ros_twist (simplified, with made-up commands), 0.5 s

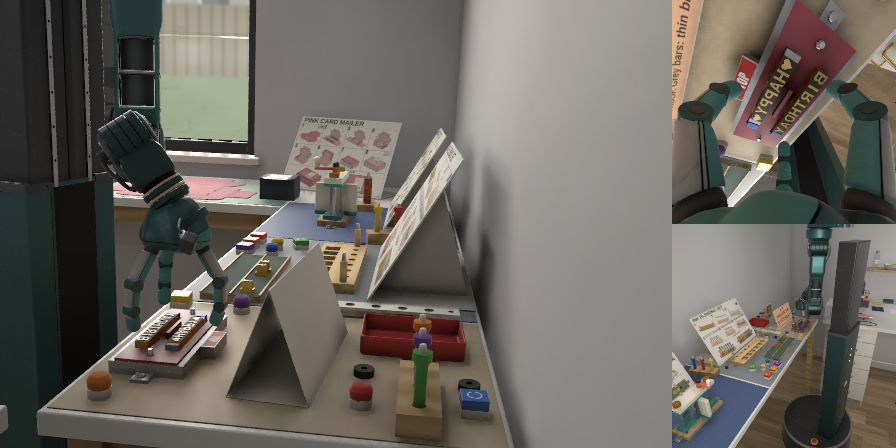R 292 -222 59, -5 -1 -100, -97 -23 5, 110, tips 0 -63 155, 55 32 156, -55 32 155. Base. Camera 801 -990 372, -32 92 -20, 94 34 4

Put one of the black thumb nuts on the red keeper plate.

twist: {linear: {x: 0.000, y: 0.000, z: 0.000}, angular: {x: 0.00, y: 0.00, z: 0.00}}
gripper: {position: 0.148}
thumb: {thumb_x: 0.000, thumb_y: 0.000, thumb_z: -0.001}
index: {index_x: 0.000, index_y: 0.000, index_z: -0.001}
middle: {middle_x: 0.000, middle_y: 0.000, middle_z: -0.001}
cmd_vel: {linear: {x: 0.000, y: 0.000}, angular: {z: 0.000}}
